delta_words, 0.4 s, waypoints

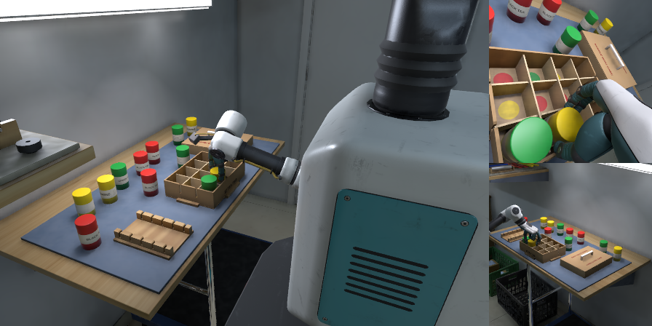R -83 517 920, 1 100 0, -36 0 93, 48, tips 15 14 124, 24 77 126, 6 77 125, -10 42 56, -22 42 51. Base. Camera 603, 0 46 89, 100 -1 0

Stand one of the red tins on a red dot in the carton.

R left 5 up 32 near 4 tipaway 0 open 17t500493500i500511500m500510500r500499508l501498506 B500500500
